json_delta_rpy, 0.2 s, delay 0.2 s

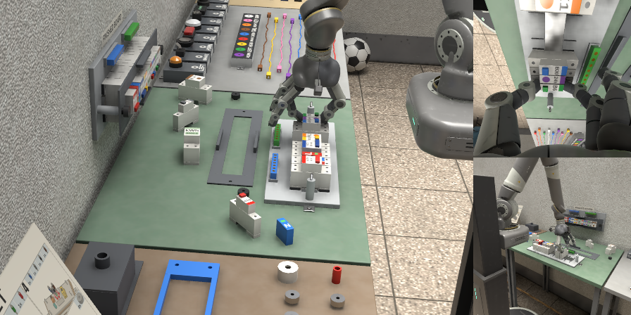R 363 -207 81, 1 -22 -97, 100 1 0, 36, tips 0 -31 174, 30 94 176, 0 28 176, -30 95 176. Camera 418 1530 837, 7 -89 -45, -100 -9 4

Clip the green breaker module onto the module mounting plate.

{"arm": {"position": {"x": 0.4, "y": 0.4, "z": 5.5}, "grip": 0.14}}
